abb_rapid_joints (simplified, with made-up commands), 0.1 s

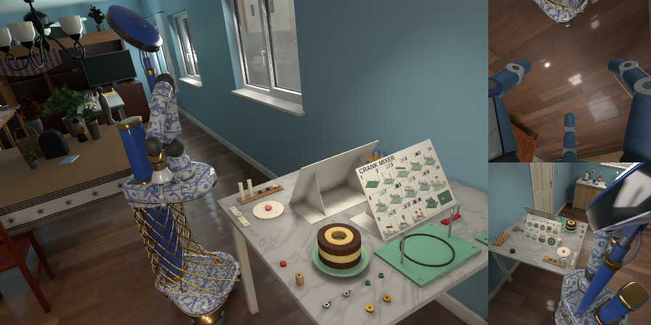R joints 4 11 -71 130 15 47 -70, 174 -300 208, 0 -1 -100, 97 -24 1, 112, tips 0 -64 147, 56 32 147, -56 32 146. Torso joints 585. Base. Camera 960 -1315 876, -34 85 -41, 94 30 -16
MoveAbsJ [3.7,11.4,-70.6,129.7,15.0,47.1,-70.0], v10, fine, tool0;
g_MoveTo 112.4;
Set_thumb [0.0,-64.2,146.8];
Set_index [55.8,31.9,146.9];
Set_middle [-55.6,32.0,146.4];
Set_torso [584.6];
Set_base [0.0,0.0,0.0];

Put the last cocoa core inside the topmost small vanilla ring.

MoveAbsJ [3.6,11.5,-70.5,129.6,15.0,47.1,-69.9], v300, fine, tool0;
g_MoveTo 112.5;
Set_thumb [0.0,-64.6,146.8];
Set_index [55.7,31.9,146.9];
Set_middle [-55.0,31.5,146.5];
Set_base [2.7,49.1,-7.1];
